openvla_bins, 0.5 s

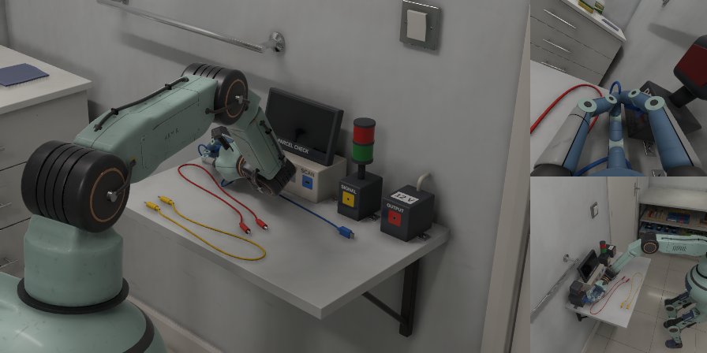R -130 -57 2076, -59 -20 78, 80 -28 53, 0, tips 0 -3 146, 7 5 145, -9 -1 144. Base. Camera 1666, 1 -90 -43

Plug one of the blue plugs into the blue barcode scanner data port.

128 128 127 103 139 104 40 128 95 144 159 145 150 99 145 149 128 128 128
